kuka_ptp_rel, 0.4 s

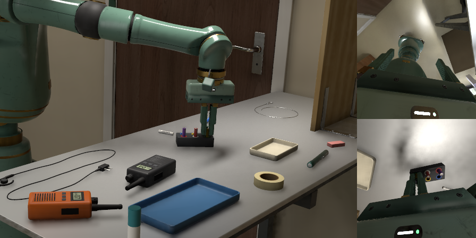R joints 95 45 -100 40 127 -97 -68, 589 -504 42, 0 0 -100, -100 -1 0, 7. L joints 138 7 -96 98 162 -103 119, 347 -37 293, 0 0 -100, 0 -100 0, 110. Torso joints 319. Camera 363 -1884 473, 11 95 -28, 99 -10 5

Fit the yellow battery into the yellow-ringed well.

R: PTP_REL {A1 -0.17, A2 -0.17, A3 0.18, A4 -0.50, A5 0.13, A6 0.01, A7 -0.35}
R: GRIP(4.5)
